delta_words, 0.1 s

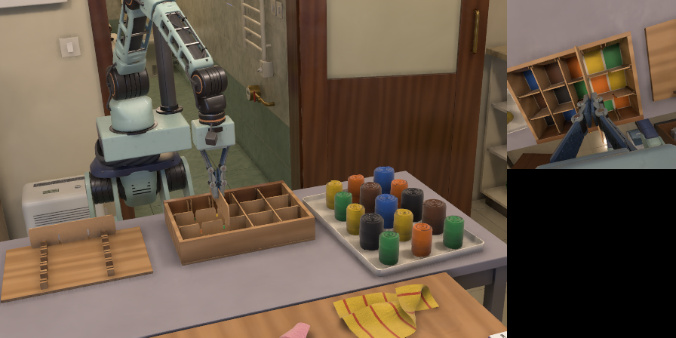R -125 673 1482, 0 100 0, -96 0 -28, 2. Base. Camera 801, -2 39 92, 100 5 0

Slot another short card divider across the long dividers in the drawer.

R down 4 close 2 B500500500
